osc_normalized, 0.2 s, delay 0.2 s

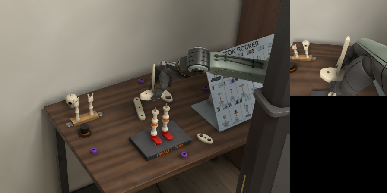R 260 323 212, 4 41 -91, 99 -11 0, 21, tips 19 28 148, 20 81 150, 9 54 76, -13 52 68. Base. Camera -1049 776 1216, 76 -25 -60, -28 -96 3

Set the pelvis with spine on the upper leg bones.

[-0.056, -0.041, -0.042, -0.005, -0.005, 0.089, 0.90, 0.000, 0.000, 0.000, 0.000, 0.000, 0.000, 0.000, 0.000, 0.000, 0.000, 0.000, 0.000, 0.000, 0.000, 0.000]
